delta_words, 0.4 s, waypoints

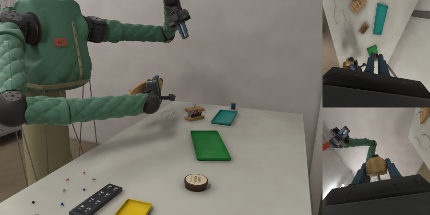R -17 245 1338, 15 -22 96, 19 96 19, 53. L 122 28 1517, 34 88 -34, 81 -45 -38, 11. Camera 459, 0 26 97, 100 0 0

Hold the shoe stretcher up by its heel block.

R right 23 up 6 near 17 tipaway 7 cw 1 tipleft 26 close 10 L left 50 up 10 near 90 tipnear 1 tipleft 1 close 5
